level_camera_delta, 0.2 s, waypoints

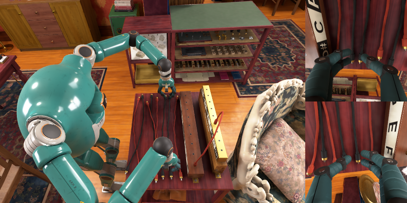R 24 832 308, 10 99 5, 99 -10 -2, 20, tips 0 -19 145, 12 18 146, -12 18 147. L 41 833 761, 6 100 -2, -100 6 8, 21, tips 0 20 145, 12 -18 146, -12 -18 147. Base. Camera 888, -5 76 65, 100 6 0

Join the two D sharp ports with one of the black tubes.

R507511500495495504501t500500500i500500500m500501500 L511512505503500501499t500500500i500499500m500499500 B500500500
